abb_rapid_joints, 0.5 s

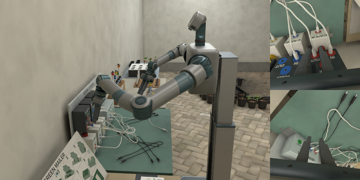R joints 28 86 -50 128 73 -41 -1, 481 -374 185, 41 38 -83, -68 73 0, 25. L joints 64 40 -60 96 61 -93 44, 703 266 230, 27 -1 -96, 5 100 0, 25. Torso joints 826. Base. Camera 288 1671 887, 11 -94 -31, -99 -11 -3
T_ROB_R: MoveAbsJ [27.5,86.0,-50.4,127.6,73.1,-40.5,-0.9], vmax, fine, tool0;
T_ROB_R: g_MoveTo 25.4;
T_ROB_L: MoveAbsJ [64.4,40.4,-59.5,96.3,60.6,-93.3,43.7], vmax, fine, tool0;
T_ROB_L: g_MoveTo 25.3;
Set_torso [826.0];
Set_base [0.0,0.0,0.0];

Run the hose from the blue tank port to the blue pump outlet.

T_ROB_R: MoveAbsJ [31.4,71.6,-54.0,133.2,73.9,-60.5,-22.3], vmax, fine, tool0;
T_ROB_L: MoveAbsJ [54.3,61.1,-53.9,117.8,64.4,-76.1,27.5], vmax, fine, tool0;
Set_base [0.0,-0.1,0.0];
